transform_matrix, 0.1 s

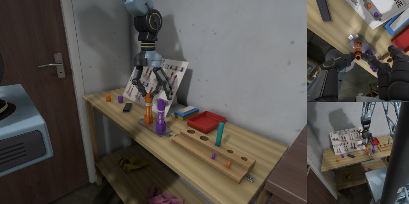R 590 73 956, 1 0 -100, 60 -80 1, 14, tips 0 -19 175, 30 94 176, 0 19 177, -30 95 176. Camera 134 -455 1179, 63 69 -36, 74 -67 1
matrix: 0.800 0.600 0.008 0.590 0.600 -0.800 -0.004 0.073 0.004 0.008 -1.000 0.956; gripper: 0.014; thumb: 0.000 -0.019 0.175; index: 0.030 0.094 0.176; middle: 0.000 0.019 0.177; ring: -0.030 0.095 0.176

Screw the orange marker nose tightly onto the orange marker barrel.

matrix: 0.762 0.648 0.008 0.589 0.648 -0.762 -0.003 0.073 0.004 0.008 -1.000 0.956; gripper: 0.000; thumb: 0.000 -0.020 0.175; middle: 0.000 0.018 0.177; ring: -0.030 0.094 0.176
